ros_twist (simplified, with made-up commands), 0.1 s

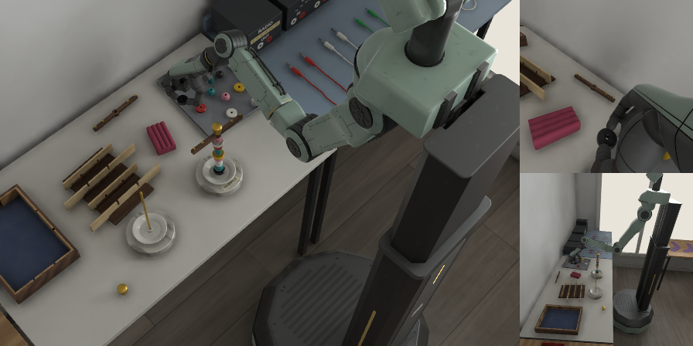R 682 37 75, -14 28 -95, 95 30 -5, 15, tips 22 32 129, 23 79 131, 8 53 80, -14 50 71. Base. Camera -325 785 1726, 35 -38 -85, -71 -70 2

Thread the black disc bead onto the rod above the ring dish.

twist: {linear: {x: -0.125, y: 0.174, z: 0.114}, angular: {x: -0.02, y: 0.14, z: 0.00}}
gripper: {position: 0.011}
thumb: {thumb_x: 0.000, thumb_y: 0.000, thumb_z: 0.000}
index: {index_x: 0.000, index_y: 0.000, index_z: 0.000}
middle: {middle_x: 0.000, middle_y: 0.002, middle_z: -0.010}
ring: {ring_x: 0.000, ring_y: 0.000, ring_z: 0.000}
cmd_vel: {linear: {x: 0.000, y: 0.000}, angular: {z: 0.00}}
